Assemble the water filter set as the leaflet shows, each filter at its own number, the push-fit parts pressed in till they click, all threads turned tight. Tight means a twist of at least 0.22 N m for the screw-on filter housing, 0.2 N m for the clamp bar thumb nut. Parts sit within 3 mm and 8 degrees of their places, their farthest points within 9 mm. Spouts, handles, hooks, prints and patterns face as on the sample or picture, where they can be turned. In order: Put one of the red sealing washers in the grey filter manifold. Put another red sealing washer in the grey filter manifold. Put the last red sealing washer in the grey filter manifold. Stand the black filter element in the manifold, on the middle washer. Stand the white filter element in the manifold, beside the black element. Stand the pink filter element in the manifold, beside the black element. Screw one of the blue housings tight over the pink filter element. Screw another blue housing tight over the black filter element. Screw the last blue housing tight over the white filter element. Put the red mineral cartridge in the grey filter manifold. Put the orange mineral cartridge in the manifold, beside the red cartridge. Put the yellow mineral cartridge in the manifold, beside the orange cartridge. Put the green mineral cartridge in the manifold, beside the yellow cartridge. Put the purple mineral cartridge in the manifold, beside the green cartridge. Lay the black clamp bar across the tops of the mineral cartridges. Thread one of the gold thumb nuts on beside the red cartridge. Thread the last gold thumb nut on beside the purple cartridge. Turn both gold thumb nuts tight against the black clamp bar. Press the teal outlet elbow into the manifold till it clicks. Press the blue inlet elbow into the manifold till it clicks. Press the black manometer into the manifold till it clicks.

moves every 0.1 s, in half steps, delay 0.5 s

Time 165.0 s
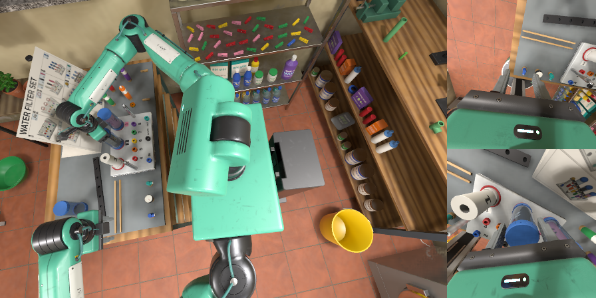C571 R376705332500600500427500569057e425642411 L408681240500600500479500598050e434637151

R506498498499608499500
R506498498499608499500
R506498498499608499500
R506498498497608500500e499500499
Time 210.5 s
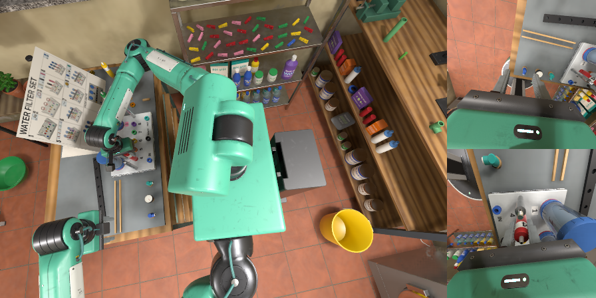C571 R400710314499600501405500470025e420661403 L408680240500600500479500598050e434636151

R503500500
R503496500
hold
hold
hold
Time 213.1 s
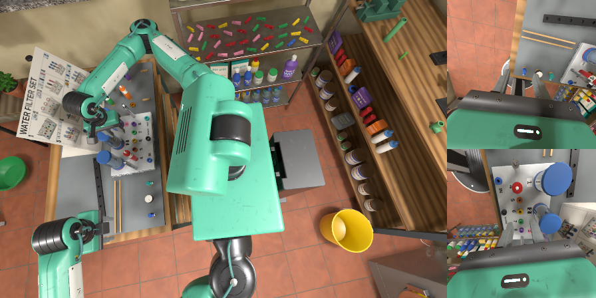C571 R394687333500600500405500469036e431649417 L408680240500600500479500598050e434636151

R475508605
R474510603
R476518599
R477526595
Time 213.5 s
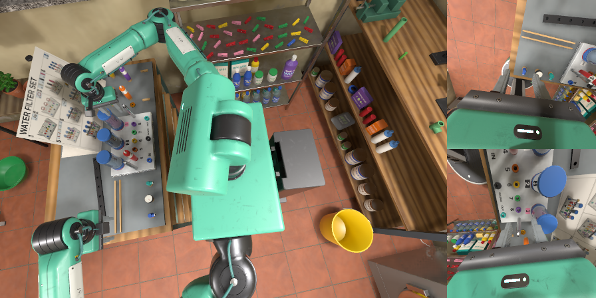C571 R388687360501600499405500469042e449647429 L408680240500600500479500598050e434636151

R482534580501498501500
R487540557
R494538532
R499530514
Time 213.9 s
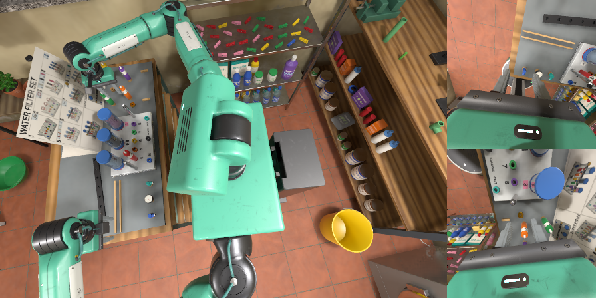C571 R382689383501600499405501469042e459645434 L408680240500600500479500598050e434636151

R500518503
hold
R503498497
hold
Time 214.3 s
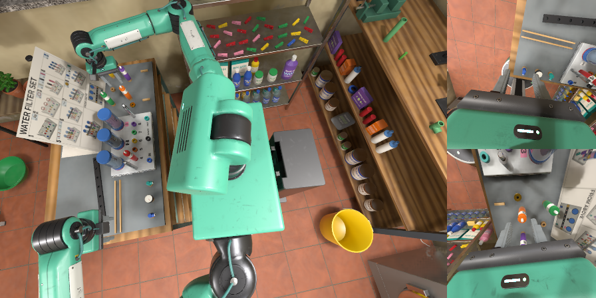C571 R378696397500600499405500469042e462646435 L408680240500600500479500598050e434636151

hold
hold
hold
R503498495
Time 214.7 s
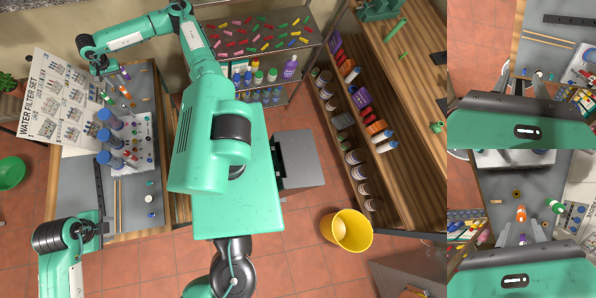C571 R377701400500600500405500469042e463647435 L408680240500600500479500598050e434636151

hold
R502496496
hold
hold
R501526499
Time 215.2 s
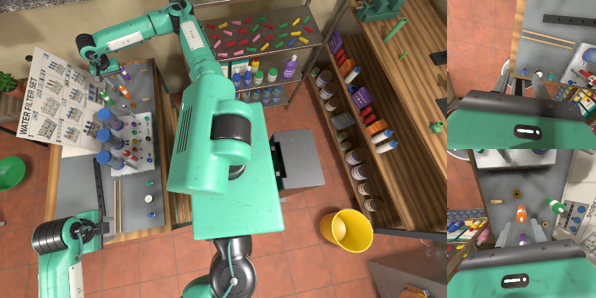C571 R377701400500600500405500469042e463646435 L408680240500600500479500598050e434636151

R503556497
R503566497
R501560499
R504546499
R504530499
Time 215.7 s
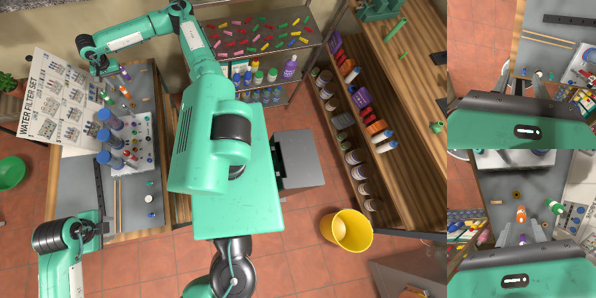C571 R377700399500600500405500469042e463647435 L408680240500600500479500598050e434636151

R503514497
hold
hold
R501496499500500500470
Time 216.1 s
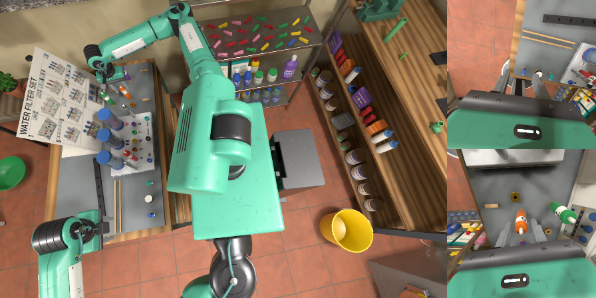C571 R377715399501600500405500469042e462650435 L408680240500600500479500598050e434636151

hold
hold
hold
R501494499
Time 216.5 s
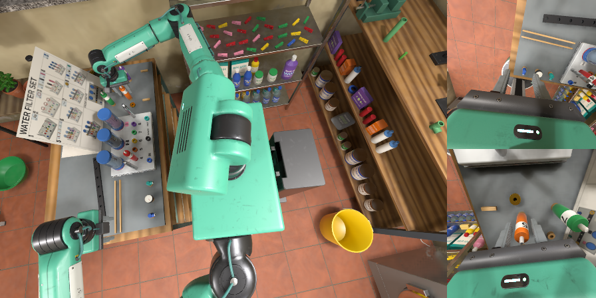C571 R377718399500600500405500469042e462650435 L408680240500600500479500598050e434636151

R501476499
R502454496
R503426492
R507406486e494478500
R509398476
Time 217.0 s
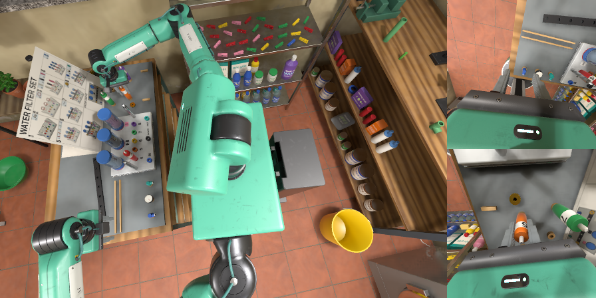C571 R377718399500600500405500469025e462650435 L408680240500600500479500598050e434636151

R511398467
R514408450
R518418436
R523434421500500500500
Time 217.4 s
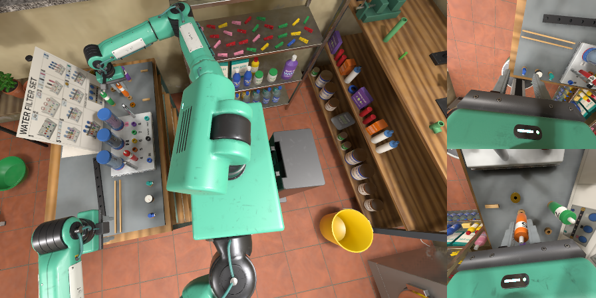C571 R377706398500600500405500469025e462647435 L408680240500600500479500598050e434636151

R527450410
R530468401
R532482397
R530498396e449500473
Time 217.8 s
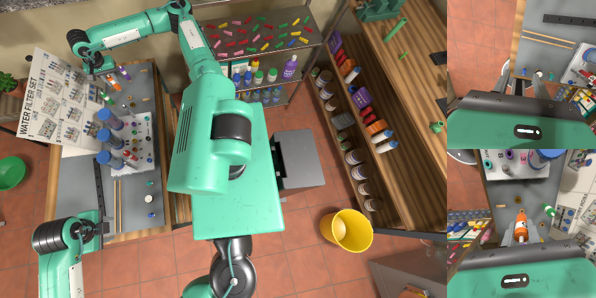C571 R379688392500600500405500469025e460645434 L408680240500600500479500598050e434636151

R529510397
R530522398
R532534400
R528542405
